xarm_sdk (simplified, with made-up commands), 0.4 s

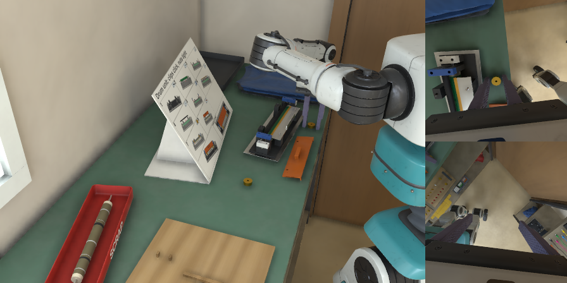R 290 -331 321, 0 0 -100, 0 -100 0, 128. L 501 75 14, 0 0 -100, -58 -81 0, 34. Base. Camera -620 752 782, 80 -24 -55, -28 -96 1
right.set_servo_cartesian([290.3, -331.3, 320.9, -180.0, 0.0, -0.1])
right.set_gripper_position(850)
left.set_servo_cartesian([500.8, 75.3, 14.4, -179.8, 0.1, -35.7])
left.set_gripper_position(228)
base.move(0.0, 0.0, 0.0)

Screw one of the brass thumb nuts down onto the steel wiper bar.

left.set_servo_cartesian([500.7, 75.4, 17.0, -179.8, 0.1, -35.7])
left.set_gripper_position(2)
base.move(-0.1, -0.1, 0.0)
